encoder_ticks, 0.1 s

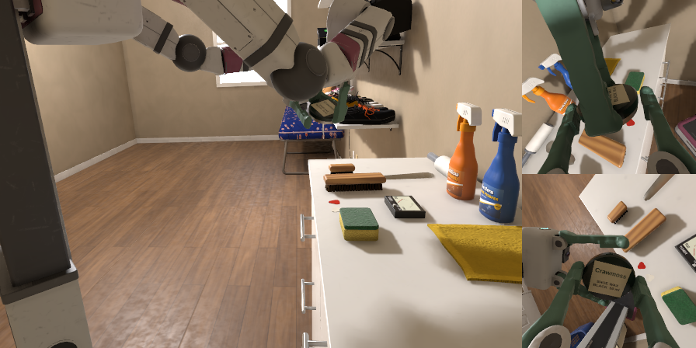R joints 34 21 83 -134 97 -157, 516 -133 234, 22 43 -87, -10 -88 -46, 76. L joints 53 -10 44 61 -78 91, 522 -124 211, -9 -88 -46, -97 19 -16, 93. Torso joints 937. Camera -143 -698 329, 60 75 -29, 77 -63 -4
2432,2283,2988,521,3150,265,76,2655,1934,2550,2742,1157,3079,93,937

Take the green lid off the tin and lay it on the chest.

2432,2283,2989,521,3150,265,67,2652,1934,2557,2739,1155,3082,93,937
